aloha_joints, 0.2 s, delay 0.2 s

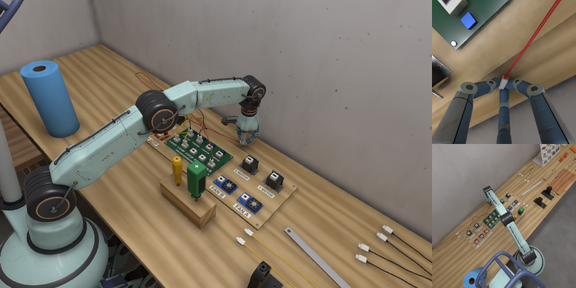R joints 16 48 41 4 79 -41, 631 -178 885, 2 0 -100, 91 41 2, 8, tips 0 -15 146, 8 6 145, -10 6 145. Torso joints 153. Base. Camera -97 -662 1679, 55 48 -69, 69 -73 4
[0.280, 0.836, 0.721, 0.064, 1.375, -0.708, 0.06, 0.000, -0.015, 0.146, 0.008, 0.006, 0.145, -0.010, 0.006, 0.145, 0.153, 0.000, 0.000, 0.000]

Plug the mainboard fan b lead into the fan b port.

[0.299, 0.904, 0.579, 0.091, 1.385, -0.499, 0.00, 0.000, -0.006, 0.142, 0.008, -0.001, 0.144, -0.010, 0.001, 0.144, 0.153, 0.000, 0.000, 0.000]
